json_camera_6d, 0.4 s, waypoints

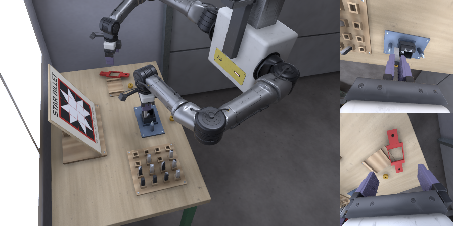R -298 -298 1439, -7 66 75, 11 -74 67, 94. L -104 -28 1195, -7 67 74, -28 -73 63, 12. Camera 1034, 7 -66 -75
{"right": {"position": [-0.298, -0.298, 1.439], "rotation": [-0.992, -0.128, 0.020, 0.109, -0.738, 0.666], "gripper": 0.094}, "left": {"position": [-0.104, -0.028, 1.195], "rotation": [-0.959, 0.162, -0.233, -0.276, -0.728, 0.627], "gripper": 0.012}}

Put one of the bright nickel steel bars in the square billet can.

{"right": {"position": [-0.297, -0.298, 1.439], "rotation": [-0.992, -0.125, 0.023, 0.108, -0.734, 0.670], "gripper": 0.094}, "left": {"position": [-0.095, -0.054, 1.232], "rotation": [-0.958, 0.168, -0.231, -0.279, -0.727, 0.627], "gripper": 0.009}}
